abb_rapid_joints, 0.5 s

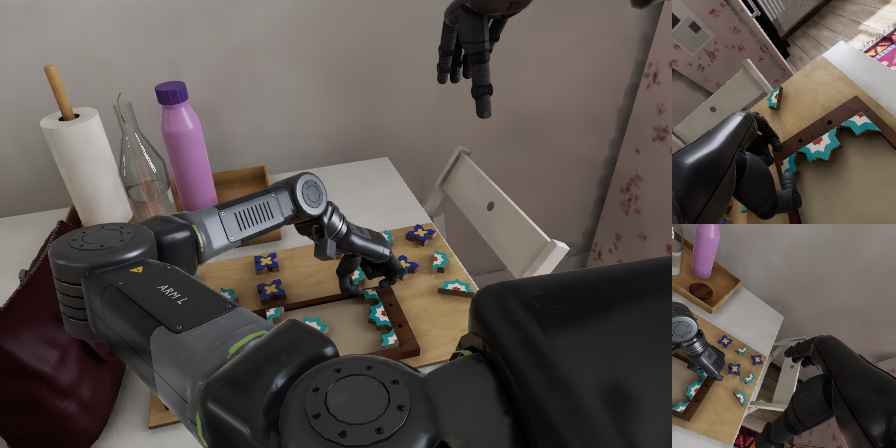R joints 130 14 -77 97 -93 102 -98, 436 22 409, 0 0 -100, 100 0 0, 96, tips 15 -12 123, 21 106 124, 4 106 125, -13 107 122, -28 104 102. L joints 91 43 -98 88 115 -51 -52, 510 126 44, -2 0 -100, -9 100 0, 16, tips 18 -25 107, 17 -69 108, 7 -43 74, -10 -40 66, -22 -39 60. Torso joints 205. Base. Camera -105 247 621, 82 -9 -57, -15 -99 -6
T_ROB_R: MoveAbsJ [129.8,14.1,-77.3,96.9,-93.4,102.1,-98.2], vmax, fine, tool0;
T_ROB_R: g_MoveTo 96.0;
T_ROB_R: Set_thumb [14.9,-12.1,123.1];
T_ROB_R: Set_index [21.1,105.6,124.2];
T_ROB_R: Set_middle [3.9,106.3,125.3];
T_ROB_R: Set_ring [-12.5,106.7,121.6];
T_ROB_R: Set_little [-28.1,104.4,102.2];
T_ROB_L: MoveAbsJ [90.5,42.5,-98.0,87.9,115.0,-51.1,-51.9], vmax, fine, tool0;
T_ROB_L: g_MoveTo 16.1;
T_ROB_L: Set_thumb [17.5,-24.8,106.7];
T_ROB_L: Set_index [17.0,-68.7,107.8];
T_ROB_L: Set_middle [6.6,-43.1,73.9];
T_ROB_L: Set_ring [-10.1,-40.3,66.0];
T_ROB_L: Set_little [-21.7,-38.8,59.7];
Set_torso [205.3];
Set_base [0.0,0.0,0.0];

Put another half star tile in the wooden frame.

T_ROB_R: MoveAbsJ [129.8,14.1,-77.2,97.0,-93.3,102.1,-98.1], vmax, fine, tool0;
T_ROB_L: MoveAbsJ [87.8,34.9,-95.0,69.5,119.1,-55.4,-62.1], vmax, fine, tool0;
T_ROB_L: g_MoveTo 16.2;
T_ROB_L: Set_index [16.6,-68.7,107.7];
T_ROB_L: Set_middle [6.6,-43.9,73.4];
T_ROB_L: Set_ring [-10.2,-40.2,65.6];
T_ROB_L: Set_little [-21.0,-38.9,59.3];
